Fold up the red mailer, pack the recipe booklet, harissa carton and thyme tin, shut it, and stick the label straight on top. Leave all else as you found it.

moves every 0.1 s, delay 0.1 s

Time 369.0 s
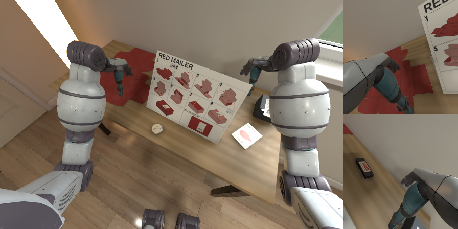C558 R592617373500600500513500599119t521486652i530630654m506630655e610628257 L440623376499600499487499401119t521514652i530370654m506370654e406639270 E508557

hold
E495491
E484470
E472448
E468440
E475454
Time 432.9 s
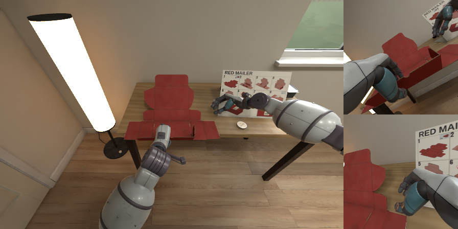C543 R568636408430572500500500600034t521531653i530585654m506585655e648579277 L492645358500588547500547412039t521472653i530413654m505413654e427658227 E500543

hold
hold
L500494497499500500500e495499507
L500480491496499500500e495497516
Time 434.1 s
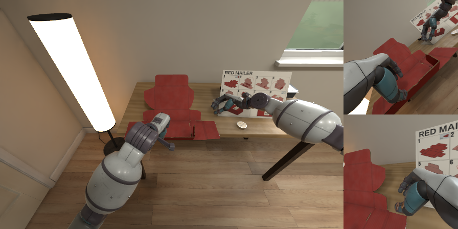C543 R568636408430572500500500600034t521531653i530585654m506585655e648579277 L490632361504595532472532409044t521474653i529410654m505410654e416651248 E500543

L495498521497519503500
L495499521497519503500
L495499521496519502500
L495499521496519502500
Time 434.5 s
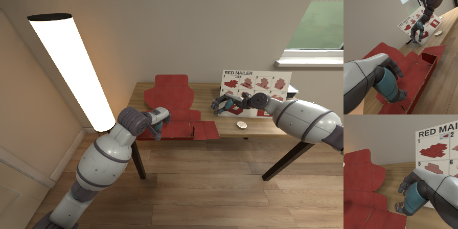C543 R568636408430572500500500600034t521531653i530585654m506585655e648579277 L488632369506596526447525419044t521474653i529410654m505410654e404642260 E500543

L496499521496519503500
L496500521496519503500
R498503500500500499500 L496502520496518503500
R492511500500499497500 L497508519495518503500
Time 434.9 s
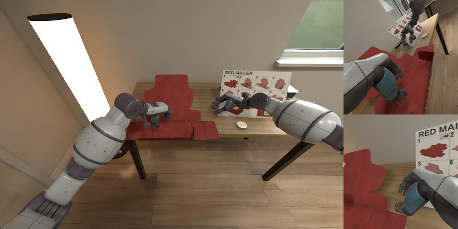C543 R568636408430572500500500600034t521531653i530585654m506585655e648579277 L487632377507598518426518435044t521474653i529410654m505410654e397632273 E500543

R486517500500499496500 L499513517495518503500
R484520500500499495500 L500516517495518504500
R484520499500499495500e494500509 L500517516495518504500
R484520499500499495500e493500510 L500516515494517504500
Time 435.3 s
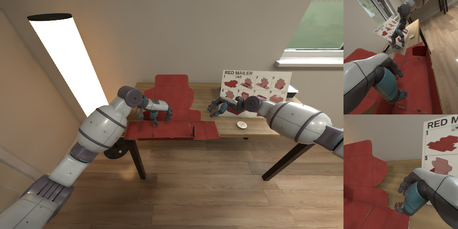C543 R563643408435576499499500600034t521531653i530585654m506585655e646580279 L486637384505599509411509456044t521474653i529410654m505410654e397624283 E500543

R486517499500500496500 L500517514494517504500
R492509500 L501516515495518505500
R499503500500500499500 L501518514495516504500
L501519511496512503500
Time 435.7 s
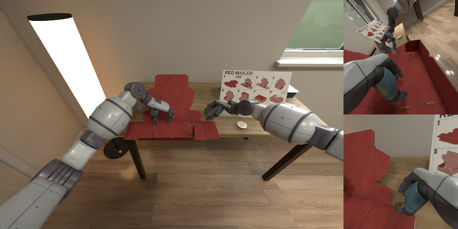C543 R558649407438579499499500600034t521531653i530585654m506585655e643581282 L486645389500600501402500480044t521474653i529410654m505410654e403618294 E500543

R501500500 L501522507498508502500
L500522503499504502500
L500518501
L500509500
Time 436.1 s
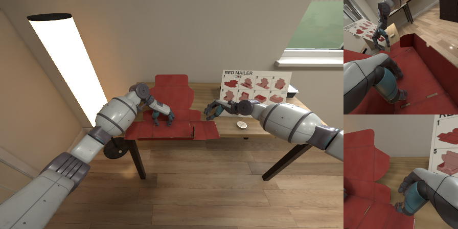C543 R558649407439579499498500600034t521531653i530585654m506585655e643581282 L486653391497600497401497490044t521474653i529410654m505410654e408615299 E500543

R500500500
Lm500499501
hold
L499506500500500501500i501498501
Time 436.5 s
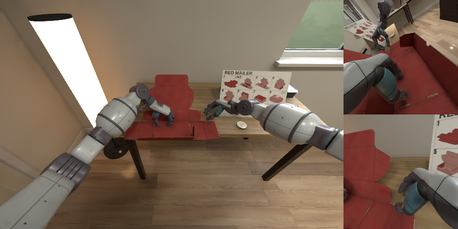C543 R558649407438579499498500600034t521531653i530585654m506585655e643581283 L486654392498600497401498490043t521474653i530411654m506411654e408616299 E500543

hold
Lm501499501
R500501502
Lm500498501
Li500497501
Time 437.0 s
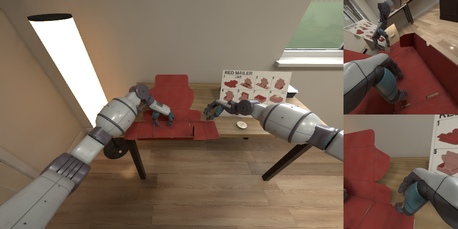C543 R558649408438579499498500600034t521531653i530585654m506585655e643581283 L486654392499600498401498490043t521474653i530411654m506411654e408616299 E500543

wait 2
L499508499500500500500m500498501
L499510500500500499500
L499511500
Lt500500501i499497501
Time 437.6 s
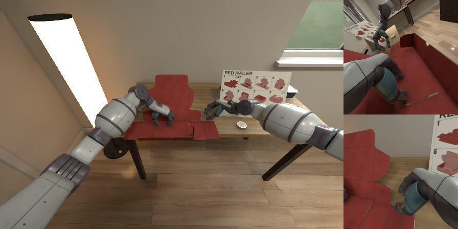C543 R558649408438579499498500600034t521531653i530585654m506585655e643581283 L486654392501600498400500490043t521474653i530411655m506410655e408616299 E500543

Li499497500
hold
Lt500500501i499496500
R488502501500500499500 L500512499
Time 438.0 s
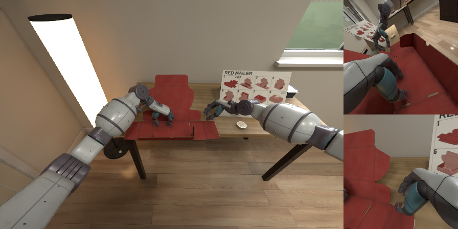C543 R558649408438579499498500600034t521531653i530585654m506585655e643581283 L486654392500600498400499490043t521474653i529410655m506410655e408616299 E500543

R474503501500500498500 L500513499m499498501
R466503497500500498500
R470502493 L499514500i501498501
R481500482500500500500e505498495 Lm500497501
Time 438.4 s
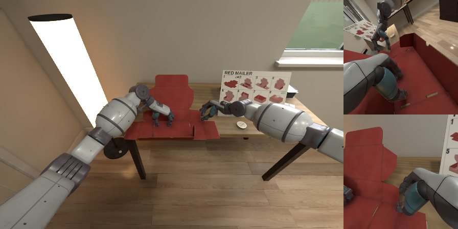C543 R549649407440580499498500600034t521531653i530585654m506585655e641581286 L486654392499600498400499490043t521474654i529409655m506410655e409616299 E500543

R491497474500500502500e513496485
R492494471502499503500e515497481 Lt500500499
R486493473503498503500i500498500e512501483 Li500499500
R487495483503498503500e507502490
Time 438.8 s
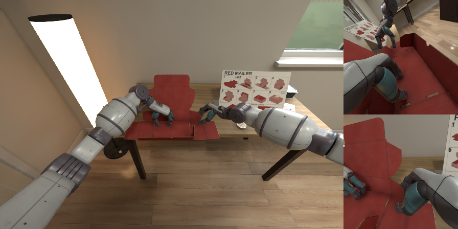C543 R543647396438579501498498600035t521531653i530587655m506585655e644581281 L486654393500600498401499490044t522474653i530410655m506410655e408616299 E500543

R493499494i500497500
hold
hold
Lt500501501m500498501
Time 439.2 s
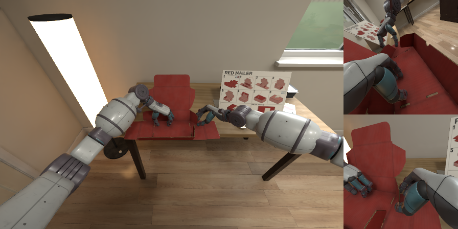C543 R541646393437577502497495600034t521531653i530586655m506585655e646581278 L486654393500600498401500490044t522474653i530410655m506410654e408616299 E500543

Lt500497500i500503500m500501500
Lt500494499i500505499m500502499
R500502502
Ri500498499 L499513499t500495500
Lt500494499m500501500
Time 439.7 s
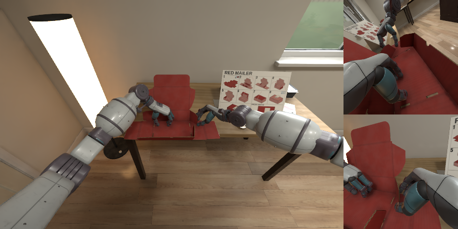C543 R541646393437577502497496600034t521531653i530585655m506585655e646581278 L486654393500600498401500490043t521475653i530410654m506412654e408616299 E500543

Lt500493499
hold
R495501501500500499500 Lt500494500
R483499500503499498500i500499500 Lt500495500i500503500
